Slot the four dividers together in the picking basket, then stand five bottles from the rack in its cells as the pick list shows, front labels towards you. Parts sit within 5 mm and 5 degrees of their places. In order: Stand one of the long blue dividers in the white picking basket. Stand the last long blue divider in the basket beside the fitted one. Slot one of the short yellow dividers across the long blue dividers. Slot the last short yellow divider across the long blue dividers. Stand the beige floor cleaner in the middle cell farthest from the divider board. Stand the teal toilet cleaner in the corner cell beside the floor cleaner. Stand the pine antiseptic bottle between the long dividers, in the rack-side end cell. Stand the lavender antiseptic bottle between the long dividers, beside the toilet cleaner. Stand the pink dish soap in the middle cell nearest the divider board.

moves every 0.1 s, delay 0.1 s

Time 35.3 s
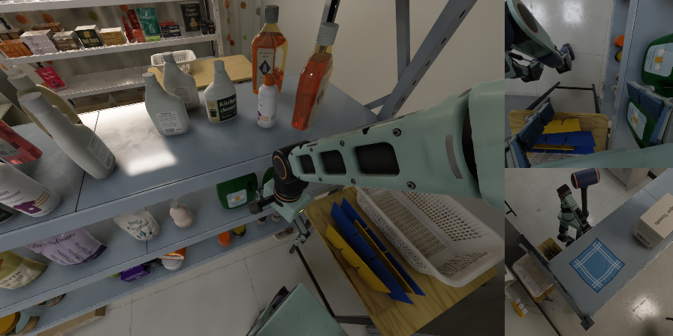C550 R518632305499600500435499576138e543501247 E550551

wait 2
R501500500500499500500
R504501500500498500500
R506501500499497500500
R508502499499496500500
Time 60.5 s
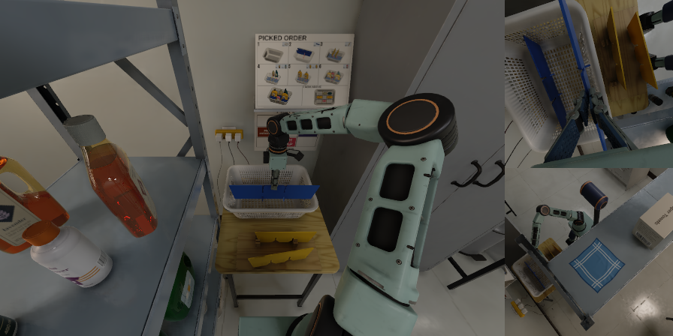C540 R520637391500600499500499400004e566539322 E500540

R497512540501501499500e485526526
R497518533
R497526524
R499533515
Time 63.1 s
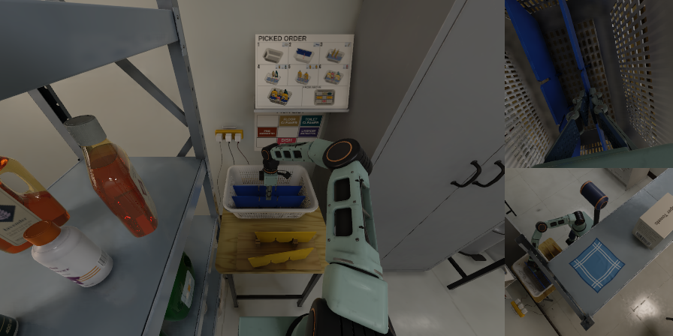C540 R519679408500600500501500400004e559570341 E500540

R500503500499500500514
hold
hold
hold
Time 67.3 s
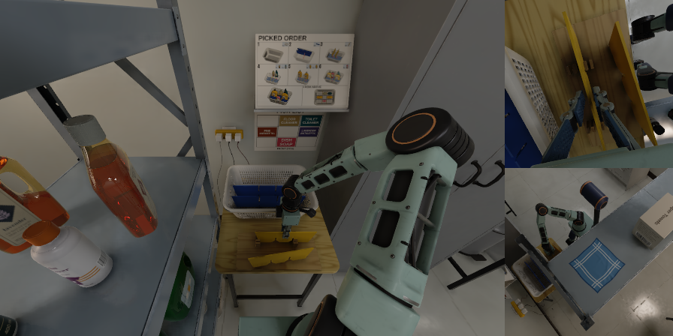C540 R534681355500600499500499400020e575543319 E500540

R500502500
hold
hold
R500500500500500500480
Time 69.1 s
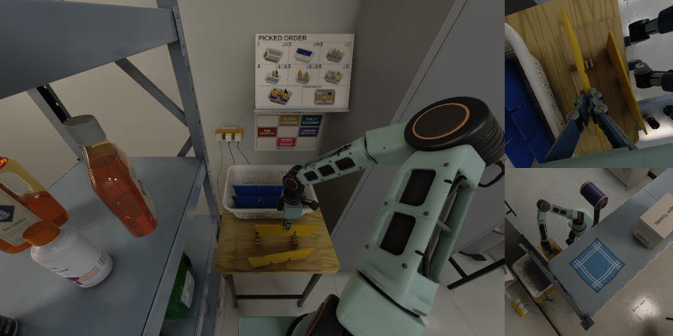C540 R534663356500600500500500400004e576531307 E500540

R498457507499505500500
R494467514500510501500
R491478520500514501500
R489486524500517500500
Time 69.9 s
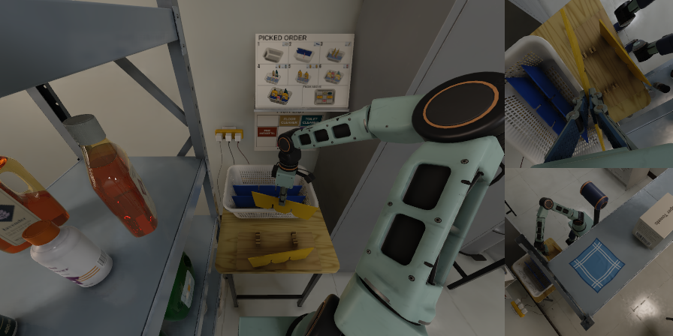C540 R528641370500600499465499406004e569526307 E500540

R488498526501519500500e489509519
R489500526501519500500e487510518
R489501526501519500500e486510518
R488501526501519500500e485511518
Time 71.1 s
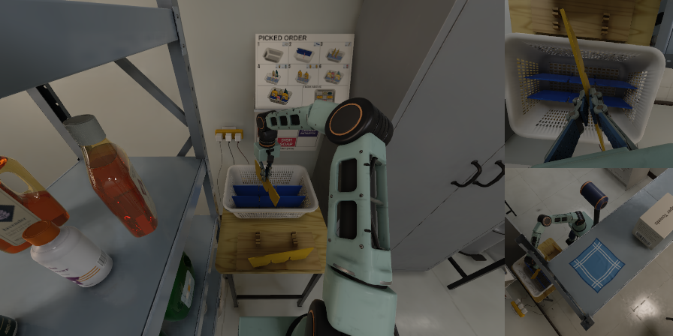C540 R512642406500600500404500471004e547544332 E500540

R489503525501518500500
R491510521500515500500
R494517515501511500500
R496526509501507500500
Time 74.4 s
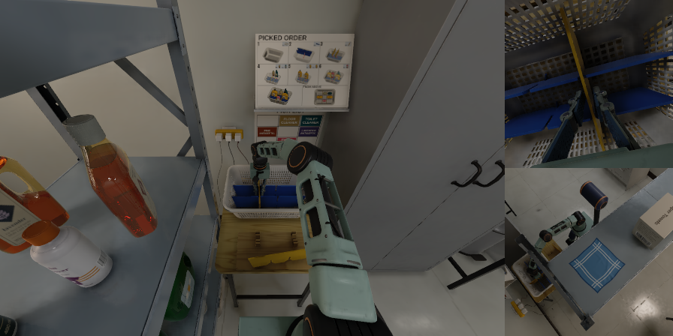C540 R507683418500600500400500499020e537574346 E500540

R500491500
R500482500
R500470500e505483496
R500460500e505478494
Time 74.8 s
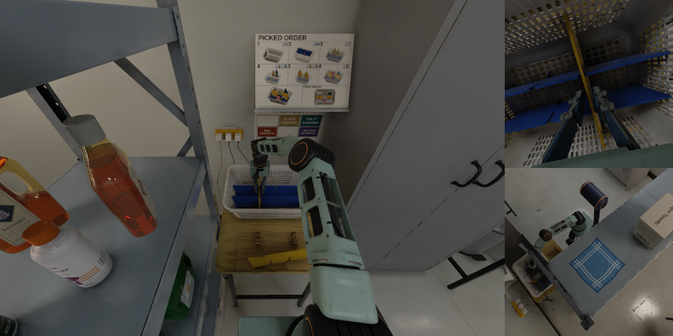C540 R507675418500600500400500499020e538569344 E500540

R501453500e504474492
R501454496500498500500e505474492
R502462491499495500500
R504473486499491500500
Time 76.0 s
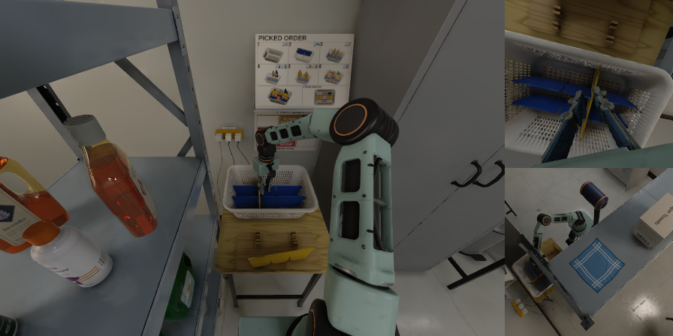C540 R513653394501600501414501449020e552541329 E500540

R507502469499482501500
R506502469499481501500
R507502469499481500500
R507502470499481500500
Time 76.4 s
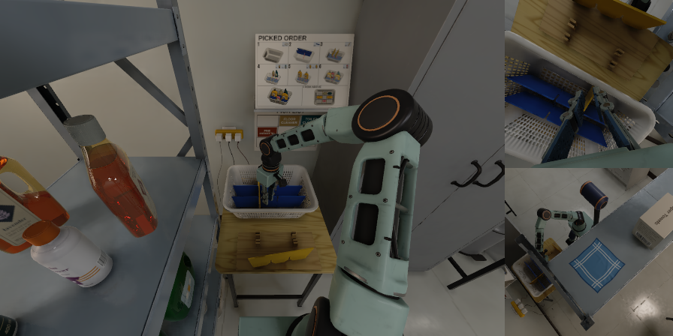C540 R515654380500600501432500427020e558535322 E500540

R506502470499482500500
R506502470500482500500e512492486
R507502470500481500500
R507502470499481500500
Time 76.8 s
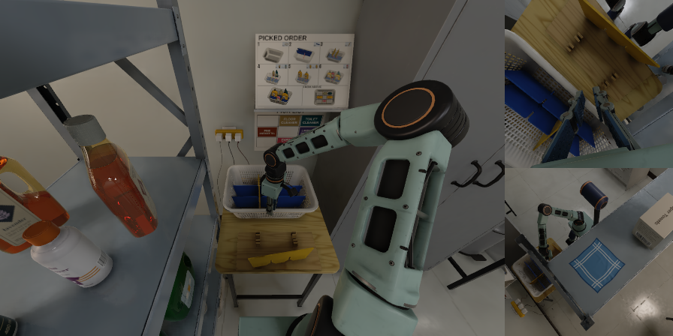C540 R519655367500600501455501411020e563530316 E500540

R507502469499481500500
R506502469499481500500
R507502470499481500500
R507502469499481500500
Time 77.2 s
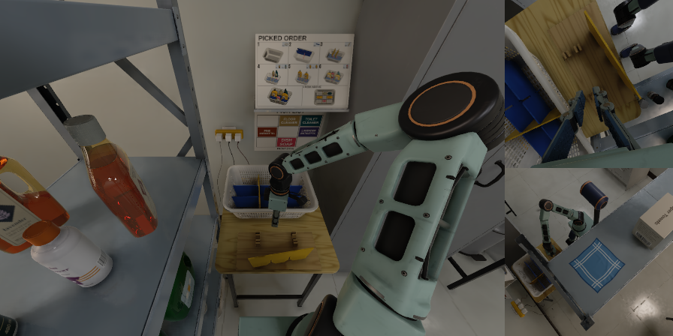C540 R521656353500600501483501401020e567526309 E500540

R507502470500482500500e510494485
R506505471500483500500e509497488
R506511474499486500500
R504519478499491500500
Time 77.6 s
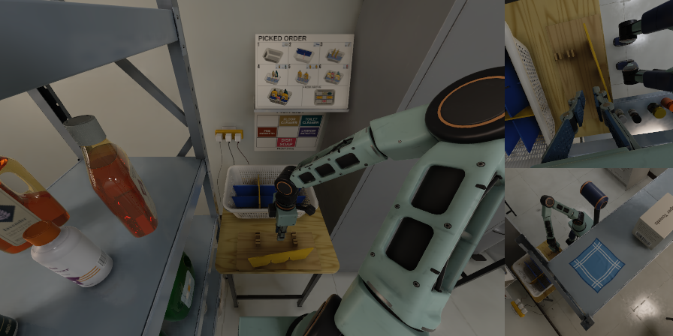C540 R524658340500600501510501400020e570523302 E500540

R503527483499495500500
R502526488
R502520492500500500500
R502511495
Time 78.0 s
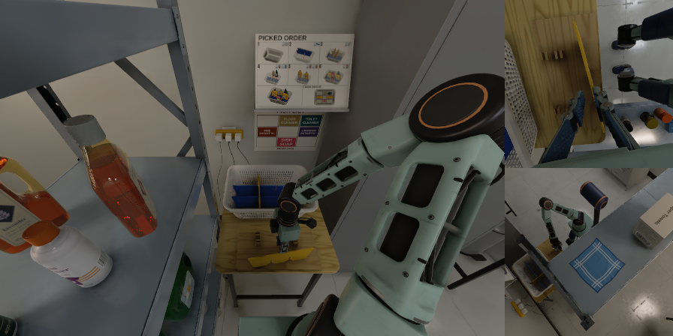C540 R526669333500600500516500401020e569527308 E500540

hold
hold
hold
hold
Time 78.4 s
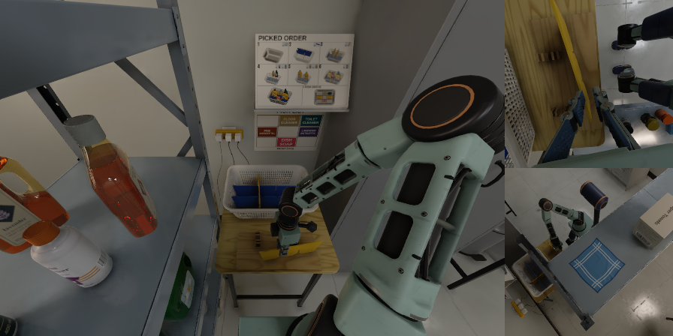C540 R526670333500600500516500401020e569527308 E500540

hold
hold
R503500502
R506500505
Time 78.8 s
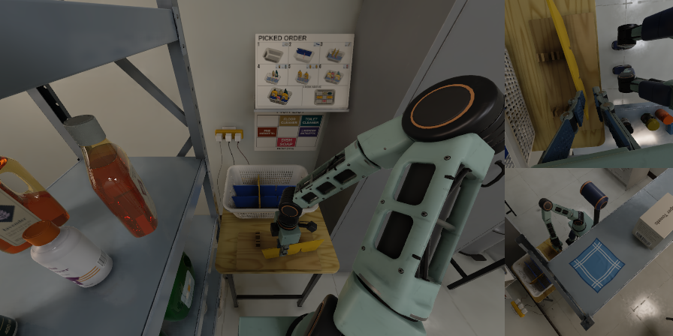C540 R526670333500600500516500401020e569527308 E500540

R513500509
R519499512
R523499514500499500500
R524499515
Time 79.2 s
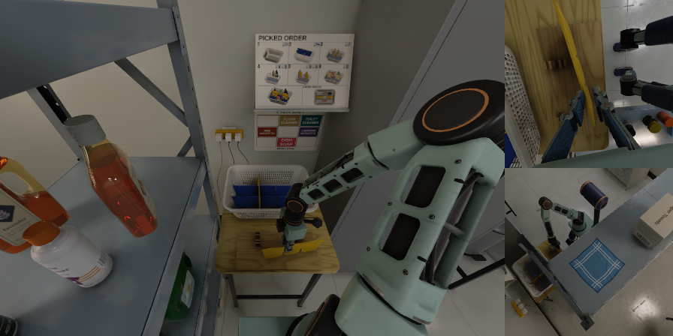C540 R533670337500600500516500401020e573528307 E500540

R519499512e514506495
R511499507500500499500e509505497
R505499504e503502499
R502500501e499500500
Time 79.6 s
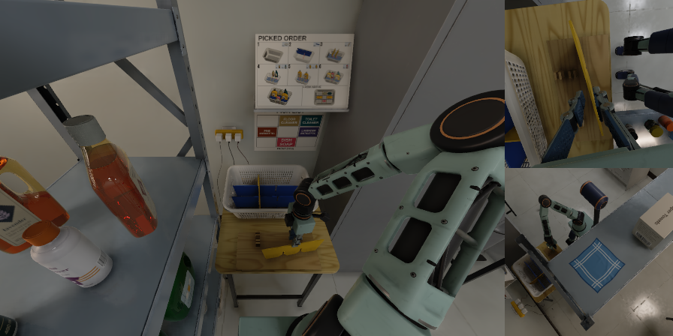C540 R539669342500600500517500401020e579530304 E500540

hold
R500500500
hold
R499503500
R500506500
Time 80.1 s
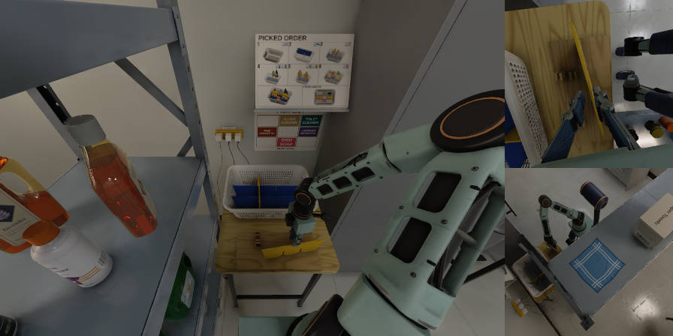C540 R540670342500600500517500401020e579530305 E500540

R500511500
R500516499
R499520499
R500520499
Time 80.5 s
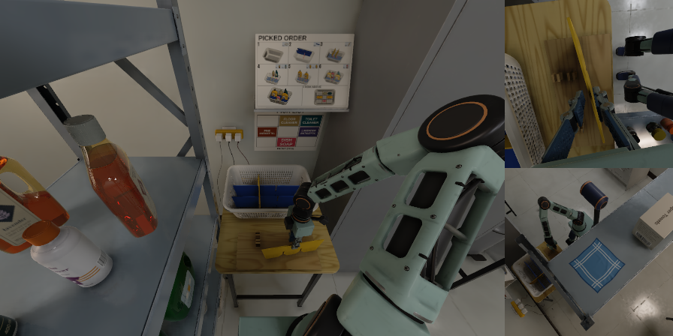C540 R540675342500600500517500401020e578533308 E500540

R500515499
R500509499
R500504500
R500501501500500500500
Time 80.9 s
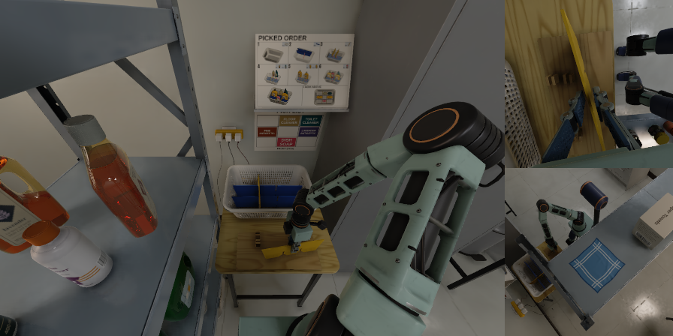C540 R540681341500600500517500401020e578537313 E500540

hold
hold
R500500500500500500480
hold
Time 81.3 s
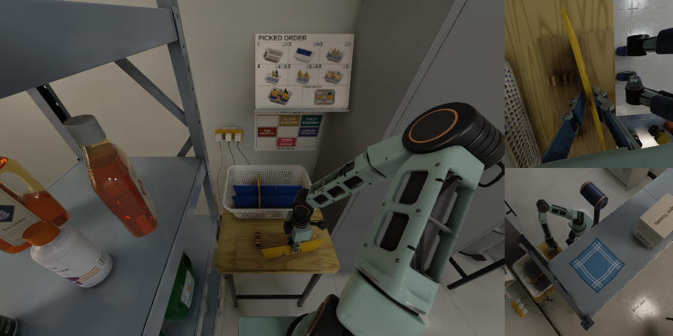C540 R540681341500600500517500401020e578537313 E500540

hold
hold
hold
hold
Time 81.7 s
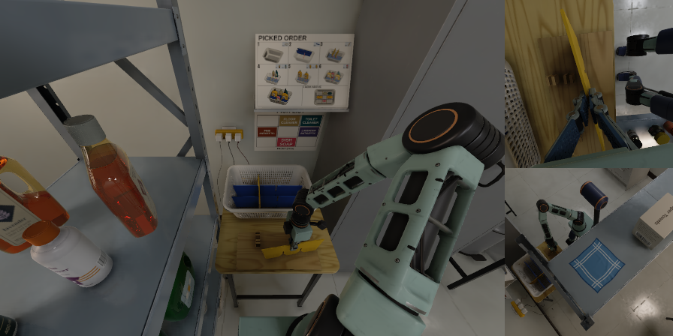C540 R540681341500600500517500401004e578537313 E500540

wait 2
R500495500
R500488500
R500476500
R500467500e503480475
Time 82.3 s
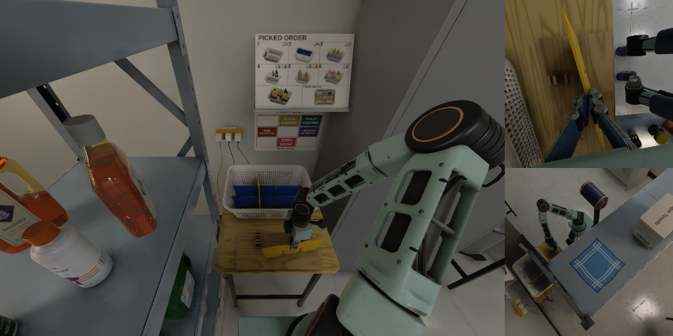C540 R540679341500600500517500401004e578536311 E500540

R500457499e503477468
R500452499e501475463
R500452502499502500500
R500456505499504500500
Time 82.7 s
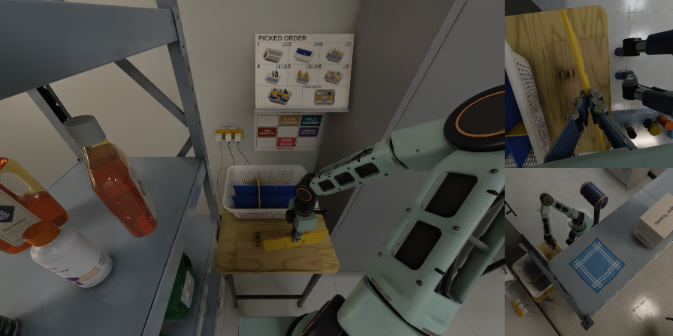C540 R540661341500600501517501401004e578525298 E500540

R499466512499508501500
R498476518499512501500
R497484524500515500500
R496488528500518500500
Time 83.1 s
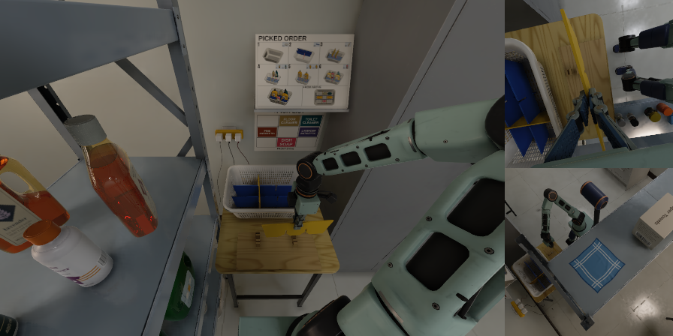C540 R539645347500600499503499400004e574519291 E500540

R496491528500519500500
R497493528501518500500e496505515
R497494528501518500500e496506516
R497496528501518500500e494507517
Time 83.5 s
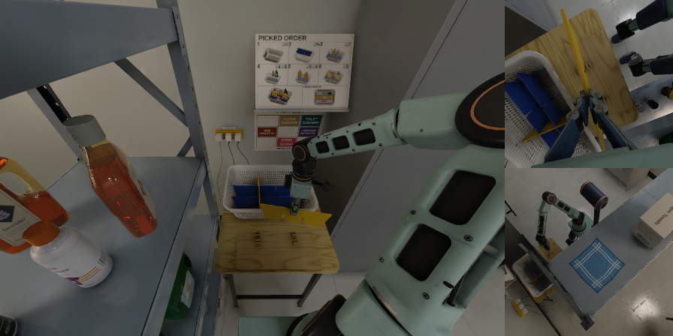C540 R538642358500600499478499402004e573521296 E500540

R497498528501518499500
R497500528500518499500
R496501528500518500500
R496501528501518500500
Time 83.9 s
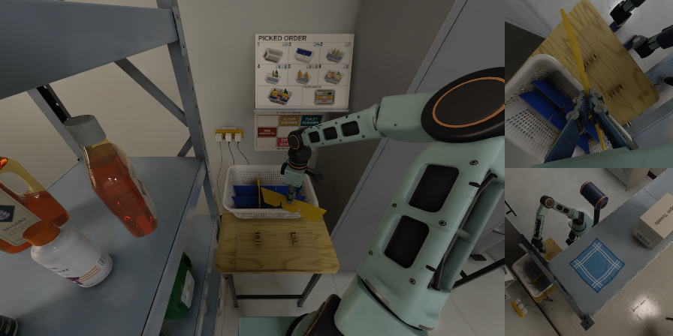C540 R536641372500600499449499414004e569526307 E500540

R497501527501518500500
R497501528501518500500
R497501528501518500500
R496501528501518500500
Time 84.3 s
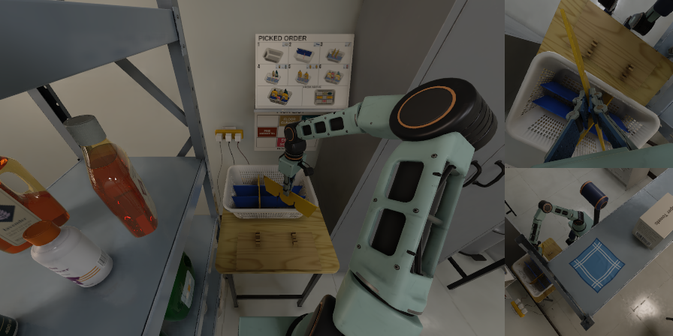C540 R535641383500600499430499429004e566529313 E500540

R496501528501518499500
R497501528501518499500e491515518
R497501528501518500500
R497501527501518500500
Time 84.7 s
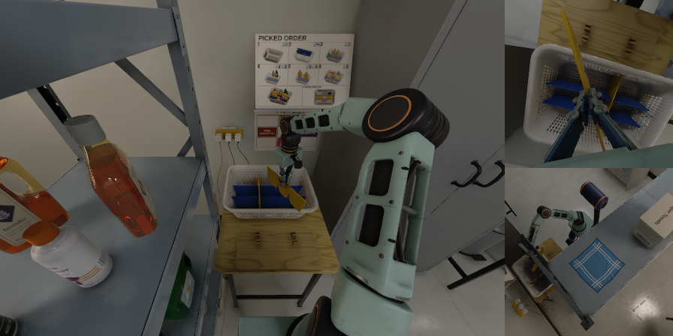C540 R533641395500600499413500451004e562535321 E500540

R496501527501518500500
R496501528501518500500
R497501528501518500500
R497503526501517499500
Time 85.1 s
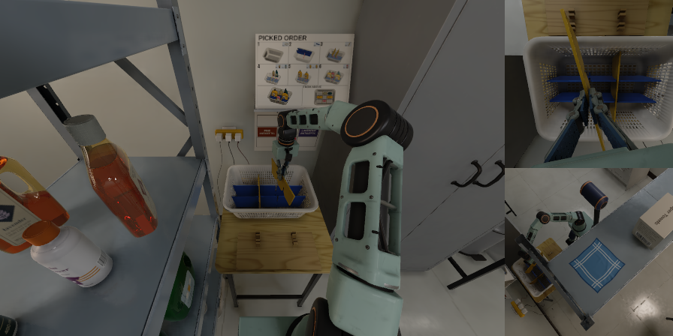C540 R532642408500600500403499477004e557543329 E500540

R497510521501514499500
R498519515500510500500
R500526508501505500500
R500530503501502500500
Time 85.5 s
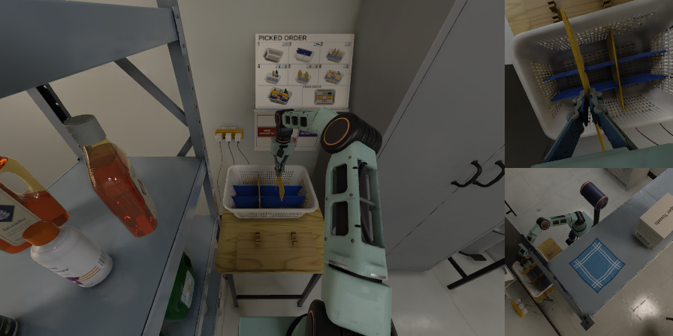C540 R530646417500600499400500498004e551552336 E500540

R499524500
R499516500
R500507500
hold
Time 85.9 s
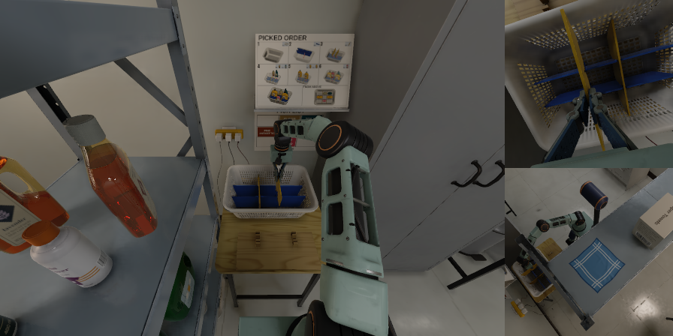C540 R530657418500600500400500500004e551556338 E500540

hold
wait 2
R501501500
R502504501
R502507501
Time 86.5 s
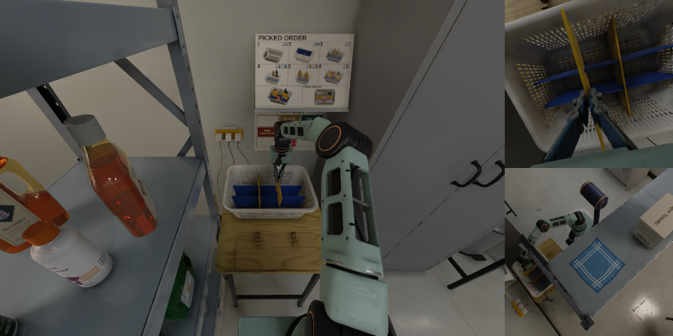C540 R531657418500600500400500500004e551556338 E500540

R502510501
R501514501e504510503
R501519501
R501520500
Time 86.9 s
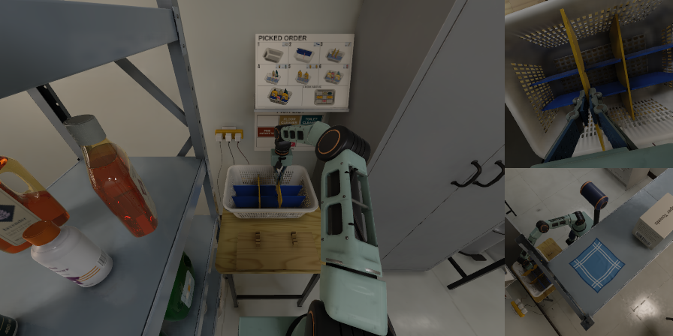C540 R531663418500600500400500500004e552560339 E500540

R499520500
R499520500
R500520500
R501521500
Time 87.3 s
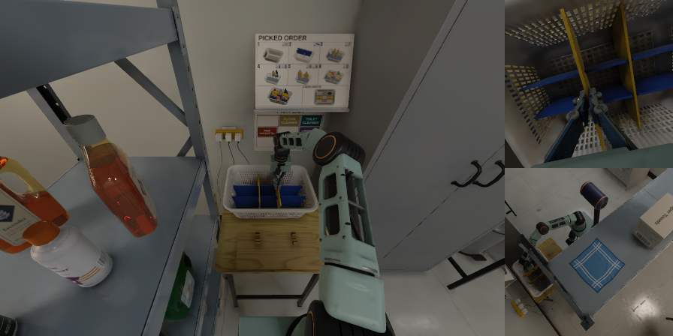C540 R531672418500600500400500500004e552565341 E500540

R501520500
R500518500
R500515500
R500510500
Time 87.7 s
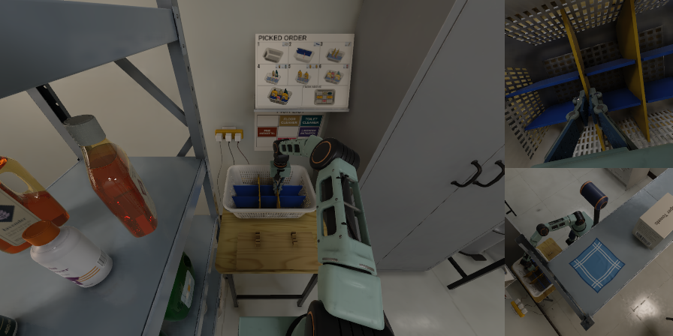C540 R531680418500600500400500500004e551570343 E500540

R500506500
hold
hold
R500503500500500500514
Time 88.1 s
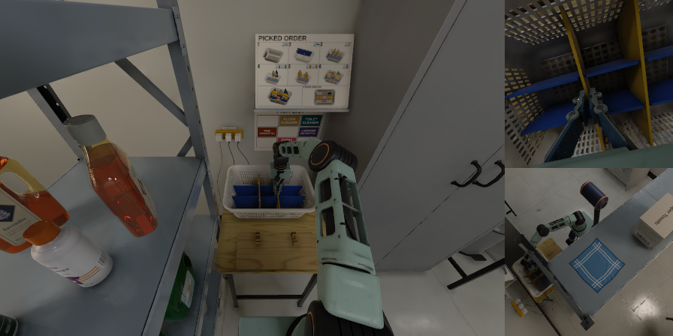C540 R531682419500600500400500500004e551572343 E500540

hold
hold
hold
R500496500
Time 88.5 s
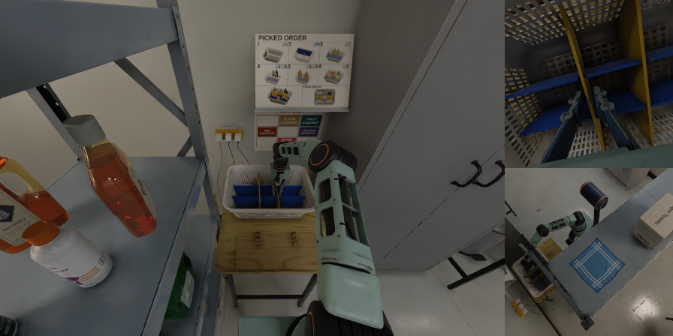C540 R531683418500600500400500500020e551572343 E500540

R500491500
R500482500
R500470500
R500460499
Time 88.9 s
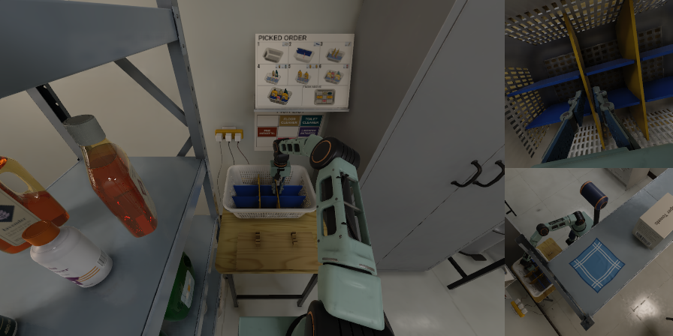C540 R531677418500600500400500500020e551569342 E500540

R500452499
R501451498502499500500e507470487
R502454495504498501500
R506459490508498502500
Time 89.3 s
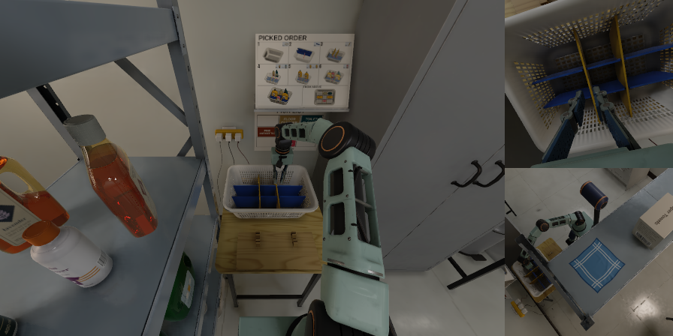C540 R532657417500600503400500499020e553557338 E500540

R509463486512497503500
R511467482514496504500
R512470480515495504500
R511471479516495504500
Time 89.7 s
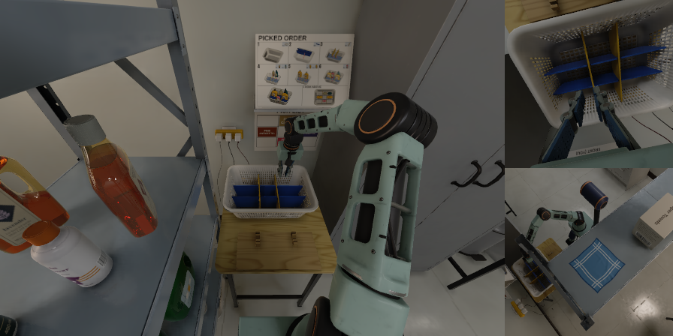C540 R536641411495598522400496493020e560536323 E500540

R511471478516495504500
R512470478516496505500
R511471479516496505500
R511472479516495504500
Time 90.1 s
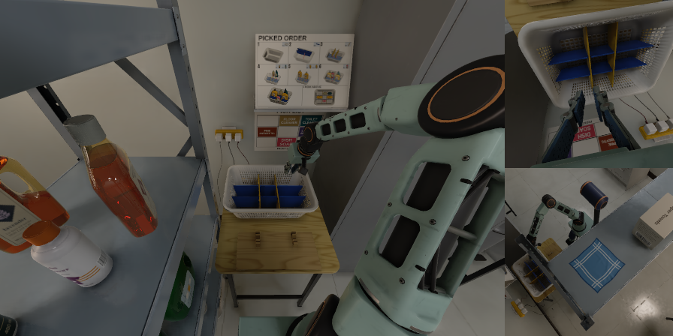C540 R541628401488588545401494486020e566520301 E500540

R511472479516495504500
R512472480516495504500
R513471480516495505500
R512471480516495505500
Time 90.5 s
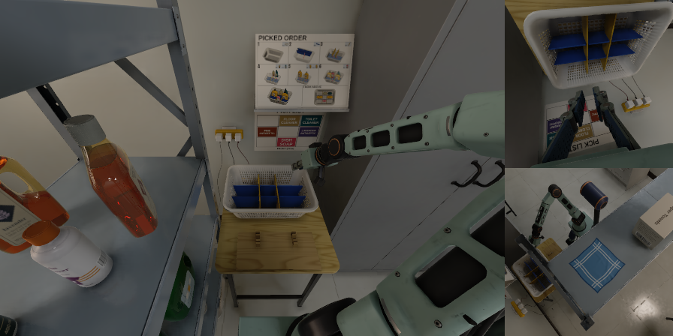C540 R546616392480574565403494477020e573514278 E500540

R513470480517495505500
R512469480518495505500
R513469480518495505500
R513469479517495504500
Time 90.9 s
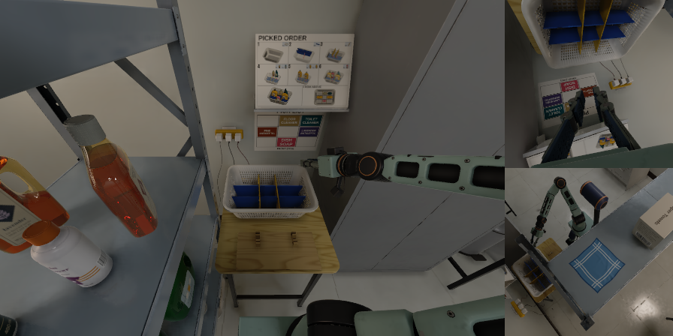C540 R551603382471554579405495469020e589522255 E500540

R513469479518495504500
R513470480517495505500
R513471481516495505500
R512476483514496503500
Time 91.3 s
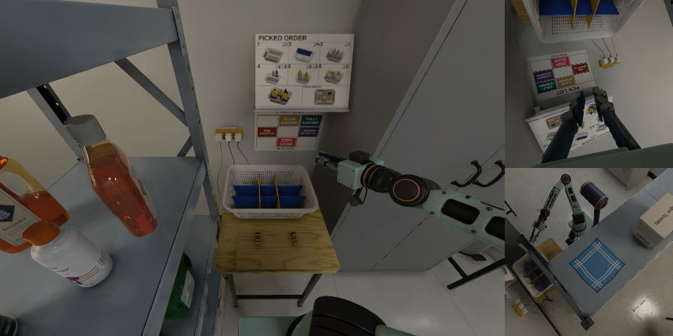C540 R557588372462528588408498461020e608553227 E500540

R508483488511497502500
R504491494506498502500
R502497498
hold
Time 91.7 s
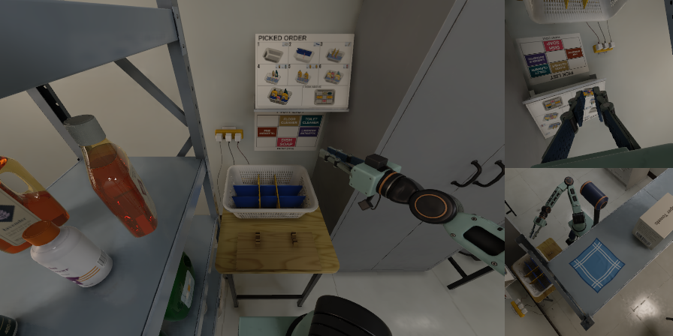C540 R559583368459518590409501459020e611567221 E500540

hold
hold
B497499501
B491499502
B484499504
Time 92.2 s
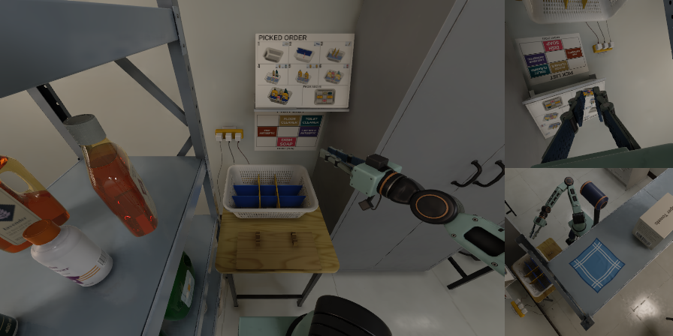C540 R560583368459518590409500458020e611569220 E500540

B478499505
B472499507
B467499508
B460498510
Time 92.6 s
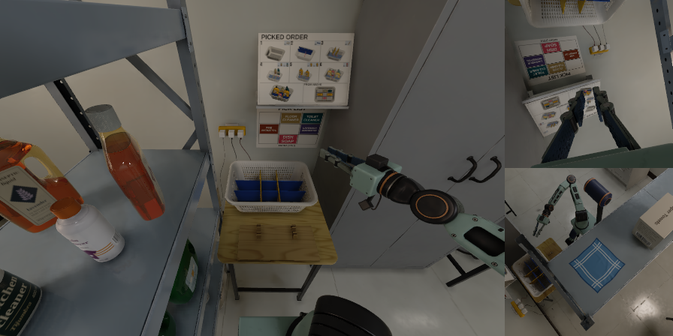C540 R560583368459518590409500458020e611569222 E500540

B455498511
B450498512
B446497513
B442497514
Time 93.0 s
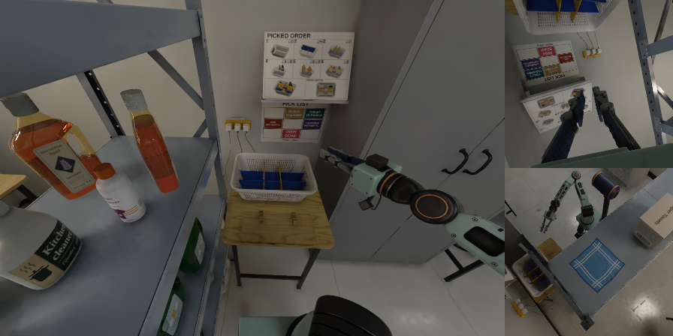C540 R560583368459518590409500458020e611569223 E500540

B438497515
B434497516
R500499499 B432496516
B430496517
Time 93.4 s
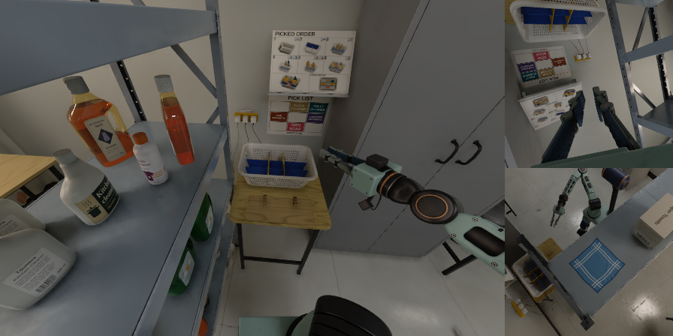C540 R560583368459517590409500458020e611569224 E500540

B429496517
B428496518
B428496517
B427496518
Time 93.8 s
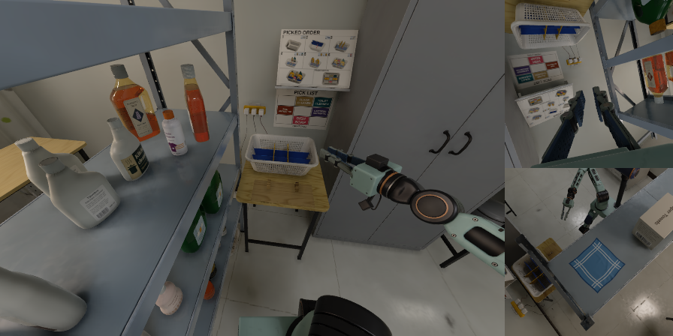C540 R560583368459518590409500458020e611569224 E500540

B429496517
B430496517
B434496516
B437497516
